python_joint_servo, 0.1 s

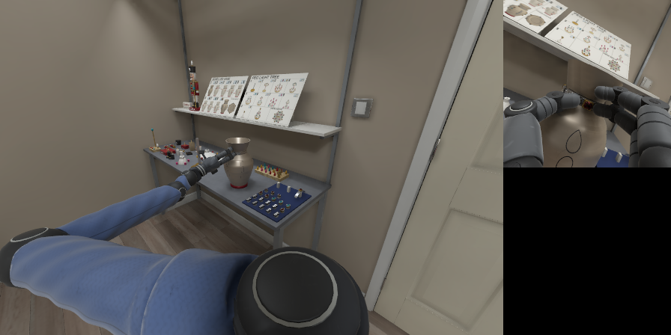R joints 81 -2 99 99 -21 22 -18, 490 -990 970, -43 -86 28, -77 51 38, 21, tips 0 -23 158, 15 20 160, -15 21 160. Torso joints 432. Base. Head -72 22. Camera 84 -93 1284, 28 -88 -38, -95 -31 0
arm.servo_j([1.410, -0.040, 1.721, 1.723, -0.369, 0.383, -0.314])
arm.gripper.move(0.021)
arm.move_thumb(0.000, -0.023, 0.158)
arm.move_index(0.015, 0.020, 0.160)
arm.move_middle(-0.015, 0.021, 0.160)
torso.move(0.432)
base.move(0.000, 0.000, 0.000)
head.move(-1.259, 0.390)

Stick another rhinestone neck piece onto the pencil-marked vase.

arm.servo_j([1.415, -0.039, 1.722, 1.728, -0.365, 0.370, -0.306])
arm.move_thumb(0.000, -0.023, 0.159)
head.move(-1.258, 0.390)
